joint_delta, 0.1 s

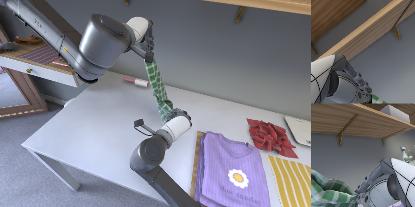R joints 21 29 -53 128 -50 -94 115, 602 -162 257, 85 15 -50, 42 -76 49, 0, tips 18 46 134, 27 55 136, 5 47 132, -11 52 131. L joints 116 46 -101 131 29 -92 121, 660 -9 477, 65 -1 -76, -76 1 -65, 0, tips 17 -42 135, 26 -54 136, 8 -55 136, -11 -52 131. Torso joints 712. Base. Camera 198 -170 673, 71 17 -69, 31 -95 8

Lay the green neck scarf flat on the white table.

R505549524525553517470501t505539478i491474487m500493495r500501500 L500500499500500499500500t506456476i493525487m497515492
